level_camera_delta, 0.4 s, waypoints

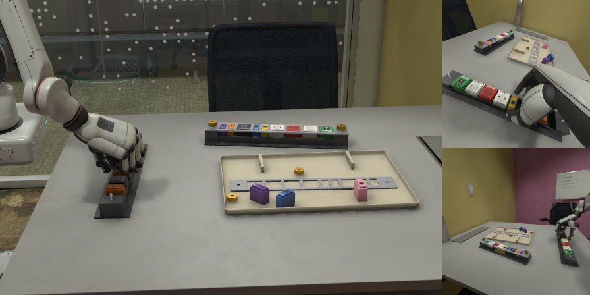R -270 689 1415, -1 93 36, 100 1 0, 31, tips 21 30 176, 22 103 178, 9 61 105, -14 57 92, -30 56 84. Base. Camera 741, -1 41 91, 100 2 0

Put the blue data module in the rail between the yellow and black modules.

R533452489494494499499t500500500i500500500m500500500r500500501l500499501
